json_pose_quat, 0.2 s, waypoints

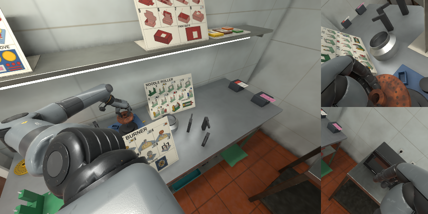R 511 -329 586, 0 0 -100, 100 0 0, 96, tips 17 -13 122, 29 106 123, 6 107 125, -18 107 121. L 232 666 170, -1 0 -100, -97 23 1, 24, tips 16 -25 123, 25 -66 125, 6 -66 124, -13 -42 57. Base. Head 54 43. Camera 99 69 768, 42 60 -68, 81 -58 0
{"right": {"position": [0.511, -0.329, 0.586], "rotation": [0.000, 0.707, 0.707, -0.001], "gripper": 0.096, "thumb": [0.017, -0.013, 0.122], "index": [0.029, 0.106, 0.123], "middle": [0.006, 0.107, 0.125], "ring": [-0.018, 0.107, 0.121]}, "left": {"position": [0.232, 0.666, 0.170], "rotation": [0.004, 0.622, -0.783, -0.005], "gripper": 0.024, "thumb": [0.016, -0.025, 0.123], "index": [0.025, -0.066, 0.125], "middle": [0.006, -0.066, 0.124], "ring": [-0.013, -0.042, 0.057]}, "base": [0.000, 0.000, 0.000], "head": [0.951, 0.749]}

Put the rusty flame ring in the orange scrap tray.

{"right": {"position": [0.511, -0.330, 0.586], "rotation": [0.000, 0.707, 0.707, 0.000]}, "left": {"position": [0.232, 0.665, 0.172], "rotation": [0.003, 0.621, -0.784, -0.005], "gripper": 0.009, "thumb": [0.021, -0.060, 0.110], "index": [0.023, -0.046, 0.118], "middle": [0.006, -0.049, 0.117], "ring": [-0.013, -0.041, 0.058]}, "base": [-0.012, 0.000, -0.012]}
